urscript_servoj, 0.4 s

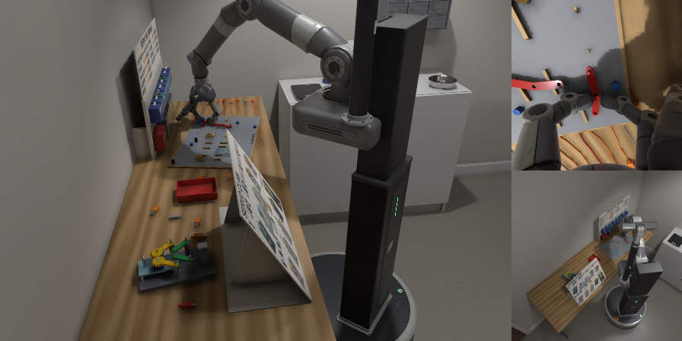R joints 5 61 -1 72 -14 55 -31, 729 -59 872, -1 0 -100, 98 20 -1, 10, tips 0 -18 158, 30 123 158, 0 16 160, -30 125 157. Torso joints 850. Base. Camera -486 1220 1611, 52 -70 -50, -81 -58 -4
servoj([0.0785, 1.0675, -0.0127, 1.2518, -0.2476, 0.9667, -0.5462])
rq_move(238)
set_thumb([0.000, -0.018, 0.158])
set_index([0.030, 0.123, 0.158])
set_middle([0.000, 0.016, 0.160])
set_ring([-0.030, 0.125, 0.157])
set_torso([0.850])
set_base([0.000, 0.000, 0.0000])

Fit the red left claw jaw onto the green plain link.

servoj([0.0786, 1.0667, -0.0124, 1.2533, -0.2463, 0.9622, -0.5446])
rq_move(253)
set_thumb([0.000, -0.013, 0.158])
set_index([0.030, 0.125, 0.157])
set_middle([0.000, 0.011, 0.160])
set_ring([-0.030, 0.126, 0.156])
